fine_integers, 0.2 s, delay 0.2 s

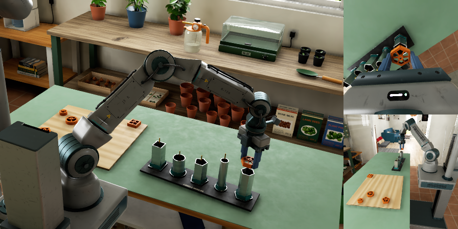R 410 -479 174, 0 0 -100, -54 -84 0, 50. Base. Camera -868 -679 1047, 81 32 -49, 40 -91 6
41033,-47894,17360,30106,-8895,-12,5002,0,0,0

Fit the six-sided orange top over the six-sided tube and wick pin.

41093,-47825,16885,30066,-9036,-12,4021,10,7,-5
